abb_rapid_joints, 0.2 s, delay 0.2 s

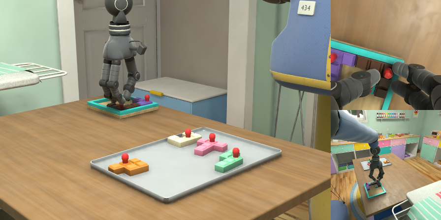R joints 119 50 -124 120 -73 11 142, 652 -317 62, -2 -2 -100, 97 25 -2, 16, tips 0 -20 176, 15 19 178, -15 19 178. Torso joints 552. Camera 1444 832 408, -62 -74 -27, -77 64 -1
MoveAbsJ [119.3,49.6,-124.0,119.9,-73.0,10.7,141.7], vmax, fine, tool0;
g_MoveTo 16.3;
Set_thumb [0.0,-20.1,176.2];
Set_index [15.2,18.9,177.7];
Set_middle [-15.2,18.6,178.0];
Set_torso [552.0];

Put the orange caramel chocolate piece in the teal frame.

MoveAbsJ [120.8,44.5,-121.3,116.6,-74.0,15.4,142.2], vmax, fine, tool0;
g_MoveTo 16.5;
Set_thumb [0.0,-19.5,176.3];
Set_index [15.2,19.2,177.7];
Set_middle [-15.2,18.8,177.9];
Set_torso [551.0];
